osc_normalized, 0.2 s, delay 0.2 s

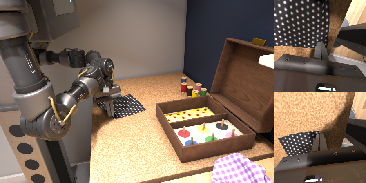R 237 -11 27, 5 -9 -99, -92 -38 -1, 2. L 178 139 27, 6 -23 -97, -97 -24 -1, 1. Camera 346 -706 461, 2 90 -44, 100 -5 -6

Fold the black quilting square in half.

[-0.001, 0.000, 0.000, 0.000, 0.000, 0.000, 0.91, -0.001, 0.000, 0.000, 0.000, 0.000, 0.000, 0.90]
